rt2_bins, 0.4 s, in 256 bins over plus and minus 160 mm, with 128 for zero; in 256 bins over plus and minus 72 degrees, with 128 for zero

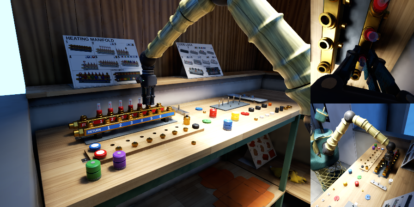R 651 -695 982, 0 0 -100, 62 -79 0, 20. Base. Camera 555 281 1218, 6 -97 -25, -100 -6 0

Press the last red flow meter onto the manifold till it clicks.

0 128 128 128 128 128 128 154 128 128 128
